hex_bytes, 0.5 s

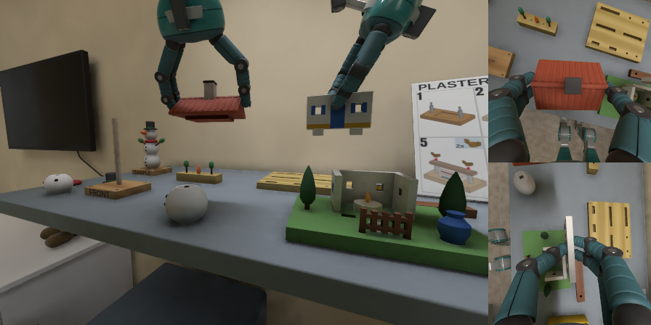R 149 -63 319, -36 88 31, 35 -18 92, 3, tips 0 -10 145, 12 11 146, -12 9 146. L -58 -64 340, 12 88 46, 99 -6 -15, 102, tips 0 61 146, 12 -58 147, -12 -58 146. Base. Camera 121, 0 11 99, 100 0 0

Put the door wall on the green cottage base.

62D45D75A8057FE7EBFFF800800800800800800800800800815AFB8A67017F59BF4F9800800800800800800800800800800800800
